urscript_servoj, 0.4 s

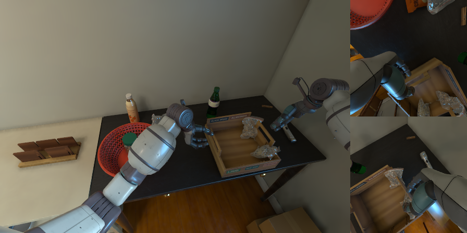R joints 61 44 -40 75 65 -89 59, 761 -349 953, -34 56 -76, 66 -44 -61, 36, tips 21 30 153, 30 86 154, 6 86 154. L joints 35 12 -26 101 38 -93 147, 668 -35 892, 33 -84 -43, 16 -40 90, 36, tips 22 -29 153, 30 -86 154, 6 -86 154. Torso joints 545. Base. Head 12 44. Camera 140 17 1528, 70 15 -69, 21 -98 0
servoj([1.0666, 0.7634, -0.6953, 1.3049, 1.1417, -1.5508, 1.0378]) # right
rq_move(178) # right
set_thumb([0.021, 0.030, 0.153]) # right
set_index([0.030, 0.086, 0.154]) # right
set_middle([0.006, 0.086, 0.154]) # right
servoj([0.6022, 0.2119, -0.4579, 1.7712, 0.6708, -1.6222, 2.5648]) # left
rq_move(177) # left
set_thumb([0.022, -0.029, 0.153]) # left
set_index([0.030, -0.086, 0.154]) # left
set_middle([0.006, -0.086, 0.154]) # left
set_torso([0.545])
set_base([0.000, 0.000, 0.0000])
set_head([0.2108, 0.7676])

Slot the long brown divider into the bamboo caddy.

servoj([1.1430, 0.6876, -0.7011, 1.0993, 1.1294, -1.6496, 1.1957]) # right
set_thumb([0.021, 0.031, 0.153]) # right
set_index([0.030, 0.085, 0.154]) # right
servoj([0.6023, 0.2122, -0.4573, 1.7703, 0.6719, -1.6219, 2.5638]) # left
rq_move(178) # left
set_thumb([0.021, -0.030, 0.153]) # left
set_index([0.030, -0.086, 0.155]) # left
set_base([0.000, 0.000, -0.0001])
set_head([0.2083, 0.7676])
